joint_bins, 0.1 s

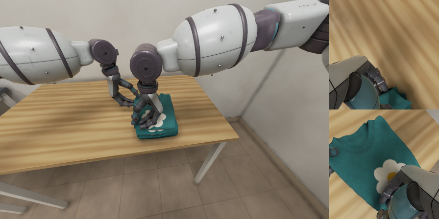R joints 146 33 -107 122 103 -73 161, 581 39 898, -14 63 -76, 18 -74 -65, 14, tips 21 41 153, 30 75 154, 6 75 154. L joints 136 40 -100 100 102 -79 145, 757 62 895, -3 -71 -71, -4 -71 71, 32, tips 22 -32 153, 30 -84 155, 6 -84 154. Torso joints 293. Base. Head -10 42. Camera 256 -15 1249, 73 -13 -67, -17 -98 0

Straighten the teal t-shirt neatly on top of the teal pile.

128 128 128 128 128 128 128 34 128 128 128 128 128 128 128 128 128 128 129 128 128 128 128 128 65 128 128 128 128 128 128 128 128 128 128 128 128 128 128 128
